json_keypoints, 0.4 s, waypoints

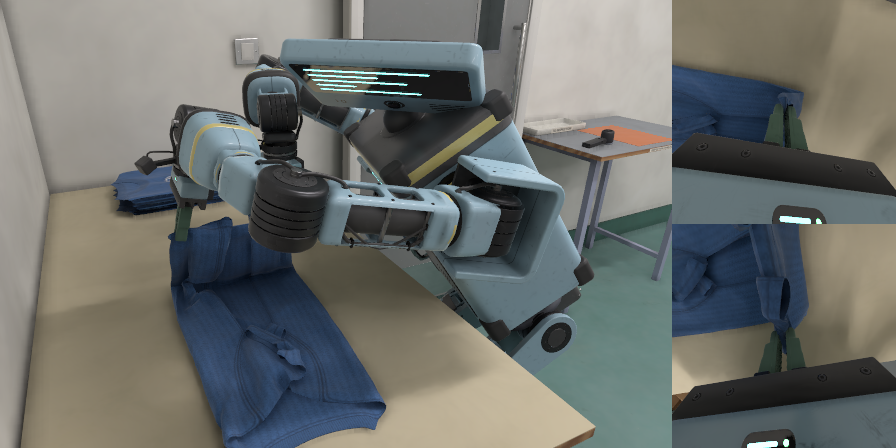R 385 -20 172, -1 0 -100, 25 -97 0, 8. L 585 32 172, 27 1 -96, 24 -97 6, 5. Base. Camera 461 926 572, -18 -90 -41, -98 19 0
{"right": {"points": [386.1, -20.4, 291.9, 381.7, -6.4, 172.0, 388.9, -33.7, 171.8]}, "left": {"points": [553.0, 31.4, 287.3, 587.8, 20.2, 172.4, 581.9, 44.2, 170.9]}, "base": [0.0, 0.0, 0.000]}

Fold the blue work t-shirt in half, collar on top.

{"right": {"points": [386.6, -20.9, 291.8, 382.3, -7.6, 171.9, 389.1, -33.4, 171.7]}, "left": {"points": [553.5, 30.8, 286.9, 588.5, 18.9, 172.0, 582.2, 44.4, 170.5]}, "base": [-8.9, 37.6, -0.002]}
